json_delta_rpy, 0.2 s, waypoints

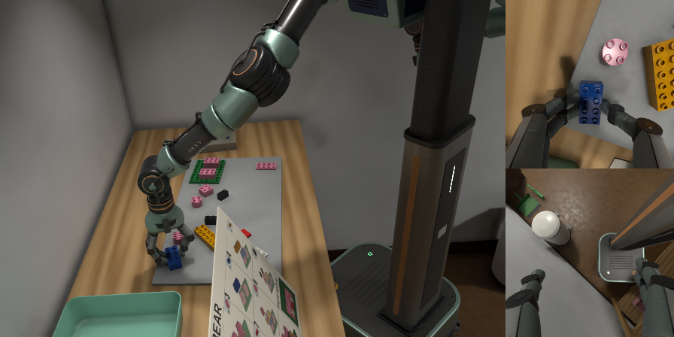R 45 -256 164, -34 -6 -94, -7 100 -3, 126, tips 0 -75 146, 12 74 147, -12 74 147. L 173 709 36, 0 0 -100, -42 -91 0, 26, tips 0 23 144, 12 -20 146, -12 -20 146. Base. Camera -647 1112 839, 65 -54 -54, -67 -74 -7

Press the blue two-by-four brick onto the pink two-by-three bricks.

{"right": {"position": {"x": -0.3, "y": 0.0, "z": 0.0}, "middle": {"middle_x": 0.0, "middle_y": -0.1, "middle_z": 0.0}}, "left": {"position": {"x": 0.4, "y": -0.4, "z": 10.8}, "grip": 0.09, "thumb": {"thumb_x": 0.0, "thumb_y": -24.9, "thumb_z": -11.1}, "index": {"index_x": 0.0, "index_y": 19.0, "index_z": -6.0}, "middle": {"middle_x": 0.0, "middle_y": 19.0, "middle_z": -7.2}}}
